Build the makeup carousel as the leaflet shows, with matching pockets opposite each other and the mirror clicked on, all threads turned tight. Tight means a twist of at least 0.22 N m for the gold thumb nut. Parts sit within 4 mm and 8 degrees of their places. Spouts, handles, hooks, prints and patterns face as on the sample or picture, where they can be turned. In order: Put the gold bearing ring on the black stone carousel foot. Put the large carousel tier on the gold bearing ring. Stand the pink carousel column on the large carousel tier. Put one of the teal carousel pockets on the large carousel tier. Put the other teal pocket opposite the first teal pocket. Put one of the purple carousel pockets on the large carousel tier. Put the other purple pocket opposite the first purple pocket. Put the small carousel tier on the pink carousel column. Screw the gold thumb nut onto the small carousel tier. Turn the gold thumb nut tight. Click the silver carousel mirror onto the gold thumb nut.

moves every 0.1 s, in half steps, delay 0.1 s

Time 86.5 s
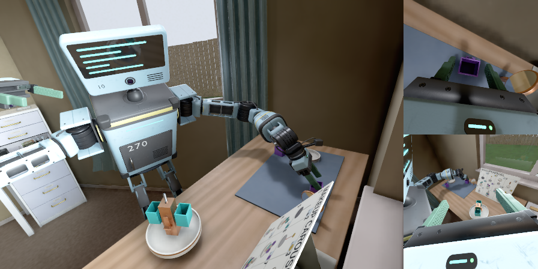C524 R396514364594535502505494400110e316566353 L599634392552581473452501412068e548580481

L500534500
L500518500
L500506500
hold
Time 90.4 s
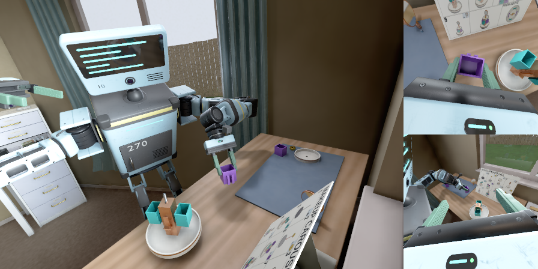C524 R396514364594535502505494400110e316566353 L506603384515581444403501476049e548572472

L394488480500528500500
L394486480500528500500
L394488480501528502500
L394488480500530503500
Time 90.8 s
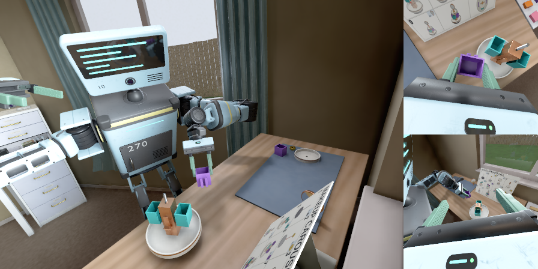C524 R396514364594535502505494400110e316566353 L483600380503581442400501496049e542572456

L397490480498530501500e461492429
L408502478500526500500e461496435
L421516476500520500500e462506444
L450528479500512500500
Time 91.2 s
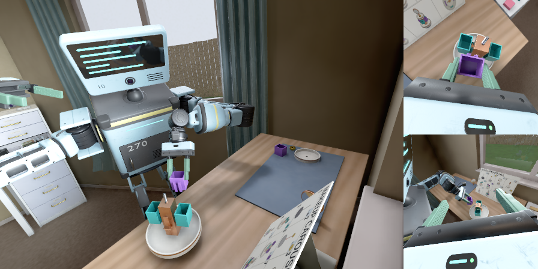C524 R396514364594535502505494400110e316566353 L463601375492582443401501516049e534572442

L478528484
L496520491498502501500
hold
hold
